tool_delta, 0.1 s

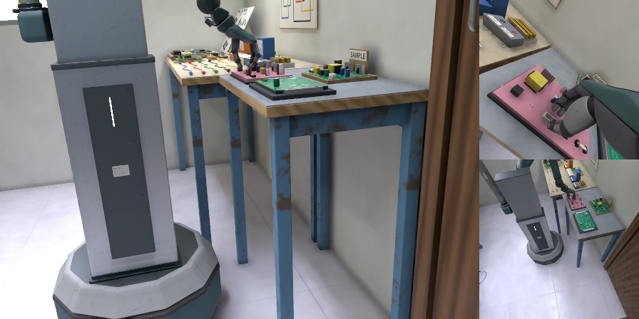R 11 144 1475, -1 100 0, 98 1 21, 18, tips 15 30 125, 24 63 125, 6 63 125. Base. Camera 993, -2 31 95, 100 6 0

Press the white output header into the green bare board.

R500500511500500500499t500500500i500500500m500500500 B500500500
